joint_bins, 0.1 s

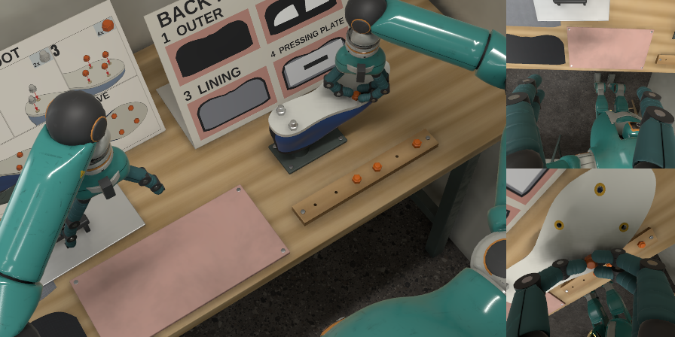R joints 105 75 -65 88 97 -97 163, 559 -303 138, 0 0 -100, -57 -82 0, 7, tips 0 -14 129, 12 10 131, -12 11 131. L joints 138 74 -69 93 -61 116 -32, 455 224 358, 0 0 -100, 0 -100 0, 126, tips 0 75 145, 12 -74 147, -12 -74 147. Torso joints 390. Base. Camera -151 303 1386, 46 -24 -85, -52 -86 -4

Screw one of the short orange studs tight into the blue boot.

128 128 128 128 128 128 126 8 128 127 129 128 129 129 128 130 130 128 128 128 128 128 128 128 255 128 128 128 128 128 128 128 128 128 128 128 128 128
